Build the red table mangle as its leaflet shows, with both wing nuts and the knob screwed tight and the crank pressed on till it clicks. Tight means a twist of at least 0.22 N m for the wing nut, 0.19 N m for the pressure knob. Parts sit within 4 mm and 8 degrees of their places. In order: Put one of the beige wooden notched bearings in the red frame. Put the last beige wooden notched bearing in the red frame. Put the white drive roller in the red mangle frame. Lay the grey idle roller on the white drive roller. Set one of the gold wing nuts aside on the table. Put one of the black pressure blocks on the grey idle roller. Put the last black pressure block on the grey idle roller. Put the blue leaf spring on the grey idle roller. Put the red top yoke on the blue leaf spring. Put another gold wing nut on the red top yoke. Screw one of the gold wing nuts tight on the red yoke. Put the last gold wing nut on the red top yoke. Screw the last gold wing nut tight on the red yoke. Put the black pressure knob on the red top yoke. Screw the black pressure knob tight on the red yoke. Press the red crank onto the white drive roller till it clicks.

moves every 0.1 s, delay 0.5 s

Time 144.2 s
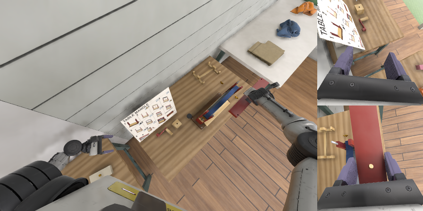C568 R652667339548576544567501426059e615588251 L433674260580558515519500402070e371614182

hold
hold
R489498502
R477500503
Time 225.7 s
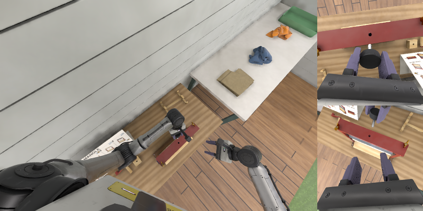C568 R567663257436574521531500595044e613628168 L530685274517591462409500459041e458656244

R515493505504519505500
R515492506505518504500e480509484
R515492506505518504500e475513486
R515493505505518504500
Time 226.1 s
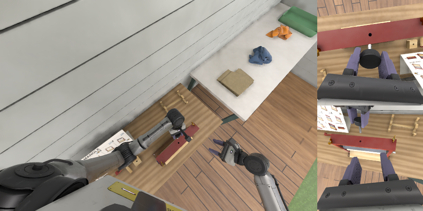C568 R573659259438567541556500583044e611627160 L530685274517591462409500459041e458656244

R515494504505518503500
R512494503504514502500
R508496502503510501500
R505497502502505501500
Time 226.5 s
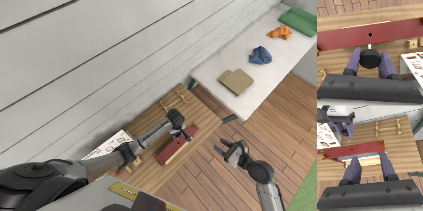C568 R579656261448560561576500565044e604629152 L530685274517591462409500459041e458656244

hold
R500500500
hold
hold
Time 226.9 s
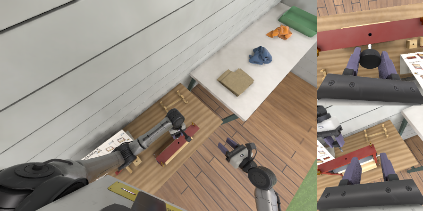C568 R585654263461554575589500546044e595633148 L530685274517591462409500459041e458656244

hold
L502501496504500502500
L504503492508500503500
L506505487512500505500
L506506485515500507500
L507506484517500507500
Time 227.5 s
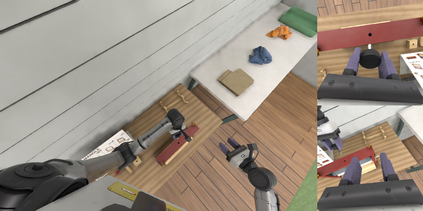C568 R586653263463552576590500544044e594634147 L530685274517591462409500459041e457656244

L507506484516500507500
L506505487514500506500
L504506491511500505500
L502510495506500503500
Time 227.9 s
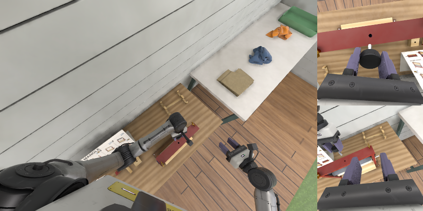C568 R586653263463553576590500544044e594634147 L532687271511596474409500459041e458656241

L501513496502502501500
L501512498500509500500
L500510499500518500500
L500505501500534500500
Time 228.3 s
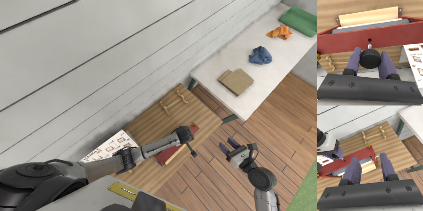C568 R586653263463553576590500544044e594634147 L534689265502600494409500459041e458656239

L500501500499549500500e492497535
L500500500499555499500
L500500500499553499500
L500500499499534500500
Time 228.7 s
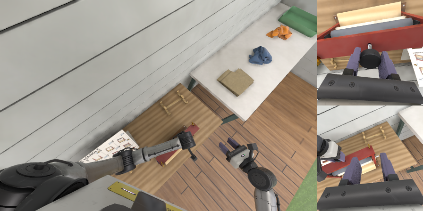C568 R586653263463553576590500544044e594634147 L535694263499600499407499464041e458656238

L500499500500513500500
L500500499
hold
L500501500499500500500
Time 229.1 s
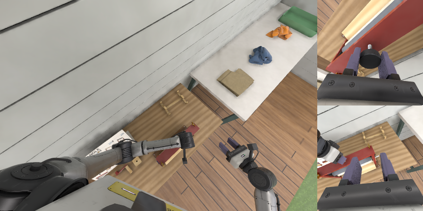C568 R586653263463552576590500544044e594634147 L535695263499600499403499526041e455655251

L500506500499504500500
L500512500500507500500
L500513499500509500500
L500510499500513500500
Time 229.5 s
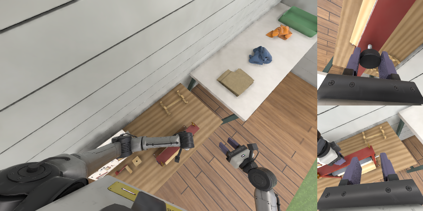C568 R586653263463553576590500544044e594634147 L535695263499600500416500554041e454654256

L500505499499529499500e499493519
L500502499499542500510e499490527
L500501499499532500504
hold
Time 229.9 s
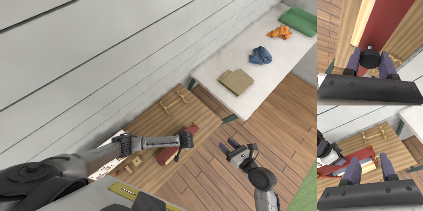C568 R586653263463553576590500544044e594634147 L535697263499600499418500558041e454654257

hold
hold
hold
hold
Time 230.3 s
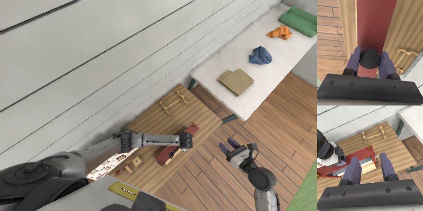C568 R586653263463552576590500544044e594634147 L535700264499600500452499588041e454651265

hold
hold
hold
L499500500
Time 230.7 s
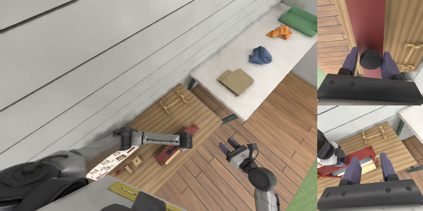C568 R586653263463553576590500544044e594634147 L535700263499600499456500590051e454650265

L498500502
L497500504
L491500500
L486500495
L489500492
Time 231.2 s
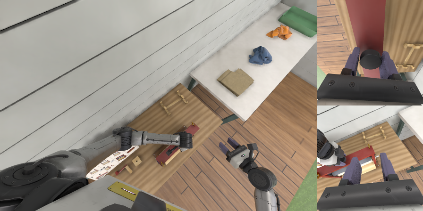C568 R586653263463553576590500544044e594634147 L535700263499600499455500590045e454650265

L501500492
L518500500
L528500509
L522500511
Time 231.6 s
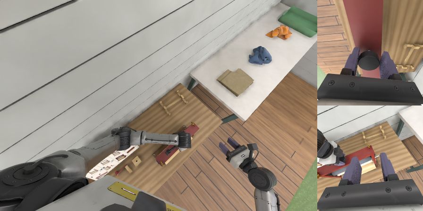C568 R586653263463553576590500544044e594634147 L533700263499600499455501590045e452651265

L506499508
L484499499
L472500491
L479501487
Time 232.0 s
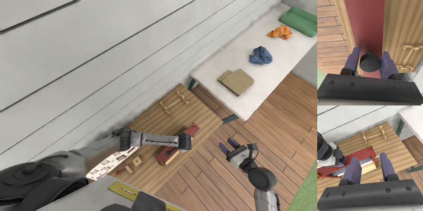C568 R585653263462552576590500544044e594634147 L535700263498600500455500589046e453651264

L496501490
L518500500
L528500509
L522500511
